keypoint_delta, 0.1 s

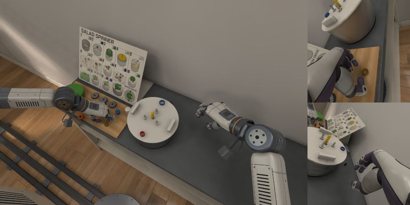R 177 555 289, -18 94 30, -48 -35 81, 27, tips 15 26 124, 24 68 126, 6 68 125, -9 40 66, -21 39 60. L -259 719 370, 0 100 -1, -99 0 -10, 18, tips 17 -24 106, 17 -70 107, 6 -43 74, -10 -40 66, -21 -39 59. Base. Camera 753, -2 83 55, 100 2 0

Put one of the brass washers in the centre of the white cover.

R500500500497499504502502496t500499500i500500500m500500500r500500500l500500500 L502507500496500499505500500t500500500i500500500m500500500r500499500l500500499 B500500500
